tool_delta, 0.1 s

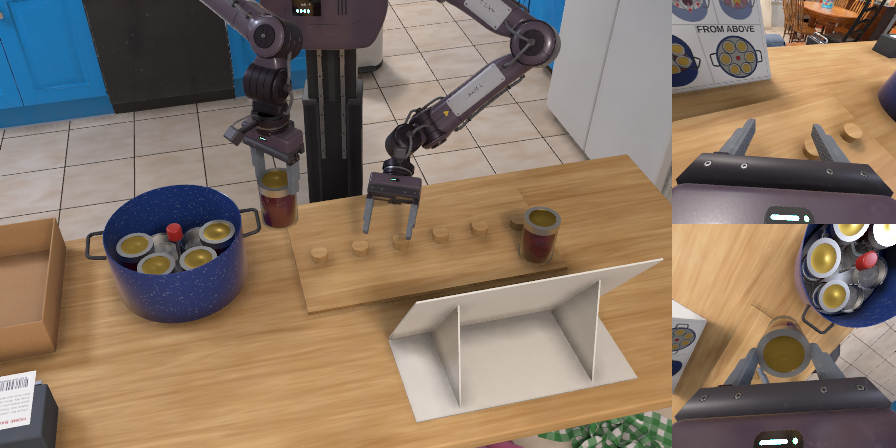R -136 851 1112, 0 100 0, -79 0 61, 73. L 80 1037 1170, -20 49 -85, -97 -1 22, 80. Base. Camera 1115, -2 66 75, 100 3 0

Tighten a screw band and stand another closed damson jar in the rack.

R525561496500500467490 L491447481508498496500 B500500500
